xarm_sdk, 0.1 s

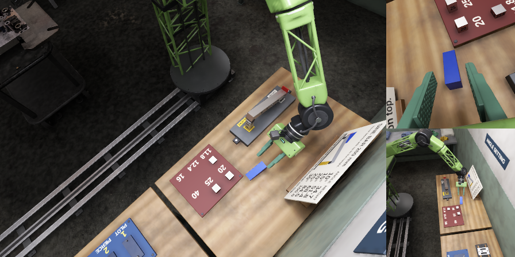R 1002 -380 74, -4 -71 -70, -100 5 0, 44. Base. Camera 1135 -650 931, -42 16 -89, 60 79 -14
arm.set_servo_cartesian([1002.4, -380.0, 74.3, 179.7, -45.5, -92.9])
arm.set_gripper_position(357)
base.move(0.0, 0.0, 0.0)

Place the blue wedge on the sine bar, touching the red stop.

arm.set_servo_cartesian([1004.9, -390.5, 60.3, 180.2, -45.2, -93.3])
